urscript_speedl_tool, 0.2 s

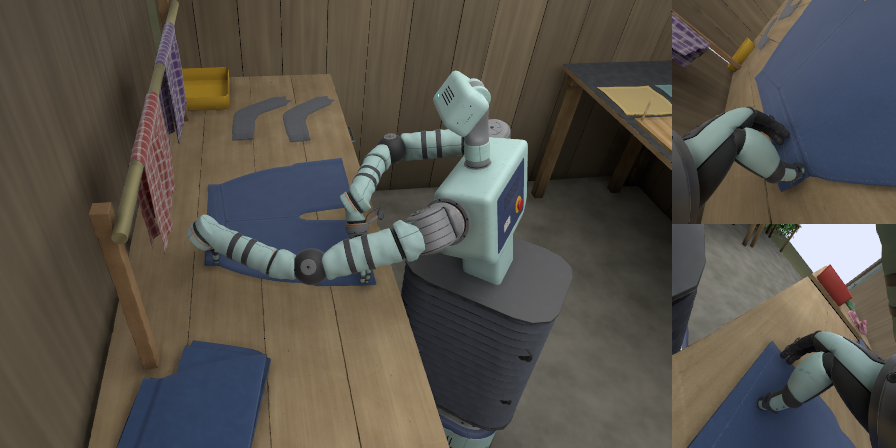R 114 1079 1040, 1 100 0, 15 -1 -99, 60, tips 13 3 105, 18 76 106, 4 75 105. L -311 1079 1092, 1 100 1, 23 1 -97, 40, tips 13 -14 104, 18 -67 105, 4 -66 105. Base. Camera 1893, 2 66 75, 100 -4 0

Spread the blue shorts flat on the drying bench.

speedl(in_tool([0.001, 0.003, 0.003, 0.00, 0.00, 0.00]), a=5) # right
rq_move(82) # right
set_thumb([-0.001, 0.026, 0.000]) # right
set_index([0.000, -0.016, 0.000]) # right
set_middle([0.000, -0.011, -0.003]) # right
speedl(in_tool([-0.001, -0.003, 0.003, 0.00, 0.00, 0.00]), a=5) # left
rq_move(132) # left
set_thumb([0.000, 0.000, 0.000]) # left
set_index([0.000, 0.000, 0.000]) # left
set_middle([0.000, 0.000, 0.000]) # left
set_base([0.000, 0.000, 0.00])
